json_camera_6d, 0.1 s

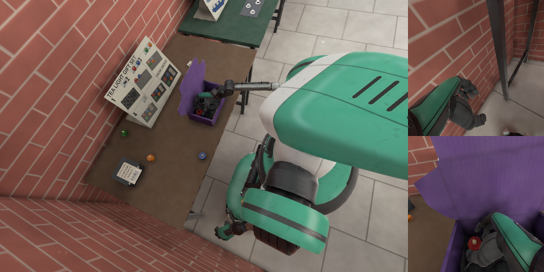R -29 -147 1062, -35 77 53, -75 -57 34, 28, tips 15 17 124, 15 76 125, 6 44 74, -10 40 66, -21 39 59. L 108 536 1124, 0 17 99, 80 -59 10, 46, tips 15 -16 125, 21 -77 125, 4 -77 125, -12 -78 122, -27 -79 109. Base. Camera 1784, -14 -37 -92
{"right": {"position": [-0.029, -0.147, 1.062], "rotation": [-0.567, 0.277, -0.776, -0.747, -0.571, 0.342], "gripper": 0.028, "thumb": [0.015, 0.017, 0.124], "index": [0.015, 0.076, 0.125], "middle": [0.006, 0.044, 0.074], "ring": [-0.010, 0.040, 0.066], "little": [-0.021, 0.039, 0.059]}, "left": {"position": [0.108, 0.536, 1.124], "rotation": [-0.595, -0.792, 0.136, 0.804, -0.587, 0.096], "gripper": 0.046, "thumb": [0.015, -0.016, 0.125], "index": [0.021, -0.077, 0.125], "middle": [0.004, -0.077, 0.125], "ring": [-0.012, -0.078, 0.122], "little": [-0.027, -0.079, 0.109]}, "base": [0.000, 0.000, 0.000]}

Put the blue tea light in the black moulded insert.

{"right": {"position": [-0.033, -0.161, 1.042], "rotation": [-0.566, 0.278, -0.776, -0.747, -0.570, 0.342], "gripper": 0.028, "thumb": [0.015, 0.017, 0.124], "index": [0.015, 0.076, 0.125], "middle": [0.006, 0.044, 0.073], "ring": [-0.010, 0.040, 0.065], "little": [-0.021, 0.039, 0.059]}, "left": {"position": [0.108, 0.536, 1.124], "rotation": [-0.595, -0.792, 0.136, 0.804, -0.587, 0.096], "gripper": 0.046, "thumb": [0.015, -0.016, 0.125], "index": [0.021, -0.078, 0.125], "middle": [0.004, -0.077, 0.125], "ring": [-0.012, -0.078, 0.122], "little": [-0.027, -0.080, 0.109]}, "base": [0.000, 0.000, 0.000]}
